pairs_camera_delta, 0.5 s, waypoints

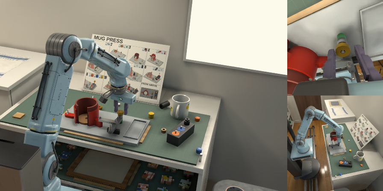R -115 60 1636, -6 88 47, 91 25 -35, 36. Base. Camera 1762, 5 -89 -46

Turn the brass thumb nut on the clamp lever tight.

position x=+1 y=+8 z=-15 rotation rx=+3.5 ry=-55.9 rz=-29.3
